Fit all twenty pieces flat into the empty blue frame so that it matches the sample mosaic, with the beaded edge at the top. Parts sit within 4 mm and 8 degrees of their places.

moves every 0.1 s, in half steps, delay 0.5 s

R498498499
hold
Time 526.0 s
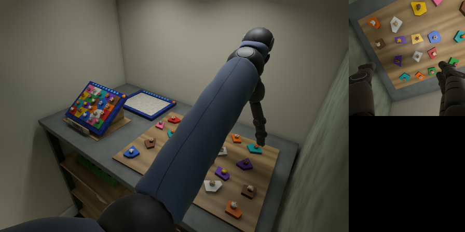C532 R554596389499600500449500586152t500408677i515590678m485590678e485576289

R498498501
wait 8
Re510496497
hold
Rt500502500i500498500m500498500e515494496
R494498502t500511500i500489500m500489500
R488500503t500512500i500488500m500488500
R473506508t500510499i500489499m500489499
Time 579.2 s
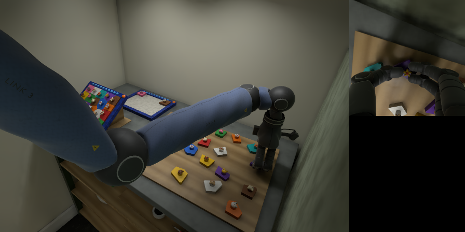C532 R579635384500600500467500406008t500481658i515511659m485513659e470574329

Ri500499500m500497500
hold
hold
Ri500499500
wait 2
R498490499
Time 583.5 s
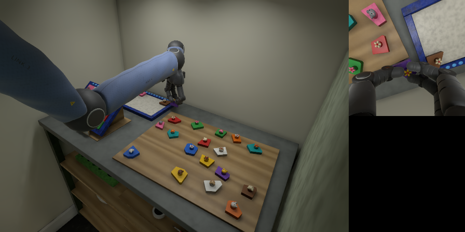C532 R500625483501600499439501579004t500483658i515509659m485511660e437568375

R475502528502464501500
R484502515501478502500
R492500507500490500500
R496506501
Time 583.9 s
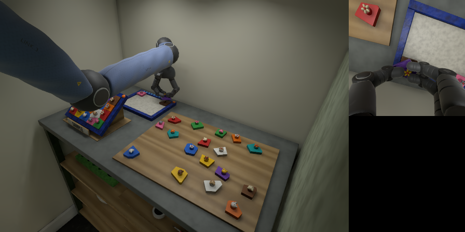C532 R486625500500600499402501521004t500483658i515509659m485511660e439559386

R499514498
R499512496
R497508497
R496502499
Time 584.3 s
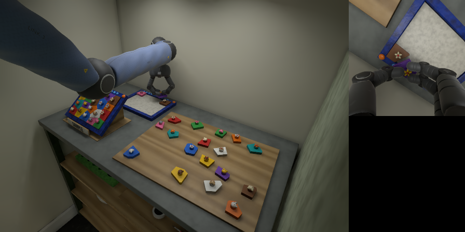C532 R482626505500600499400500502004t500483658i515509659m485511660e441555389

R498498499
hold
hold
hold
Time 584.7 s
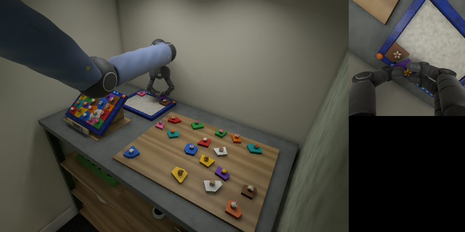C532 R482629505500600500400500502004t500483658i515509659m485511660e443555389

R496498493502494501500
R495498491502488501500
R496502493
R497504497
R497506497
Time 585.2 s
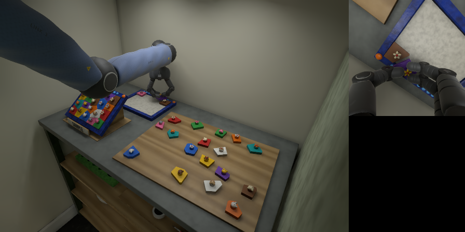C532 R482630505500600500400500502004t500483658i515509659m485511660e443555388

R496504499501500502500
R496502499
R497502497
R496502495
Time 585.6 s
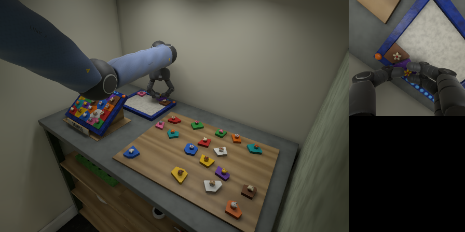C532 R482631504500600501400500496004t500483658i515509659m485511660e443556387

R499500496
R499498498
R499498498
hold
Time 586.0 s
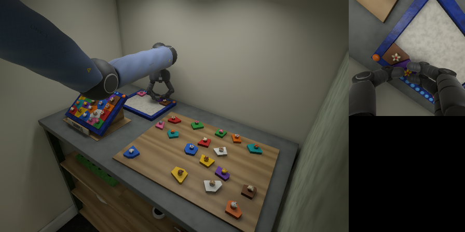C532 R482633504499600501400499497004t500483658i515509659m485511660e443556387

hold
hold
hold
hold
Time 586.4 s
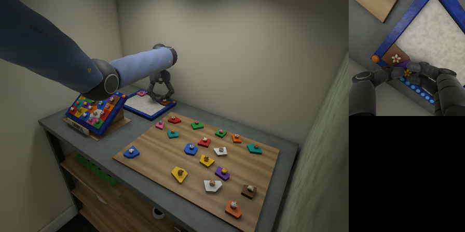C532 R482634504499600501400499497004t500483658i515509659m485511660e444556387

Rt500501500m500498499
Rt500500501i500499500m500499500
R498494499t500498500i500502500m500502500
Rt500497499i500503500m500503500
Rt500496499i500504500m500504500
Rt500498500m500503500
Rt500501500i500506500m500503500
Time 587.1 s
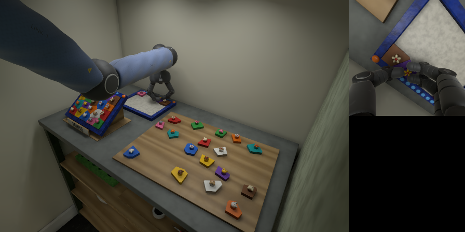C532 R482634504499600501400499497005t500483659i515509659m485512660e444556387

hold
Rt500502500
R497494497
R497490497t500500501
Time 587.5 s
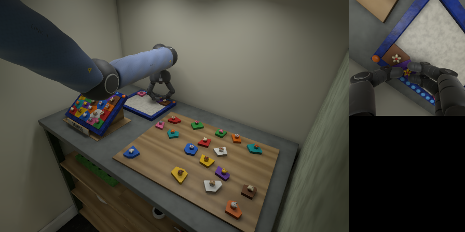C532 R482634504499600501400499497011t500480658i515512660m485515660e444556387

R495482497
R497474497499502498500
R503466495500504500500
R509464487500514500500
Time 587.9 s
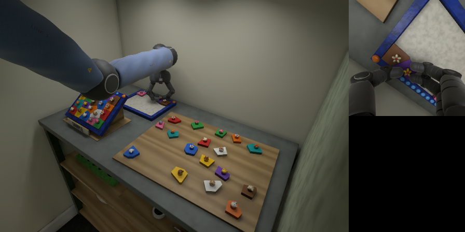C532 R482634504499600501400499497013t500481658i515517660m485517660e444556387

R519468478500524500500
R531478464498538501500
R546488449498556501500
R557496440498570501500
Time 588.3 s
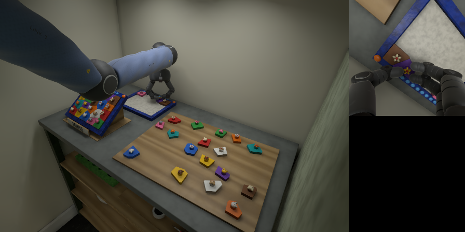C532 R482630503499600501400499497014t500481659i515517660m485517660e442557387

R565498431498578499500
R571496427498584499500
R572496425499586498500
R572496425499584498500
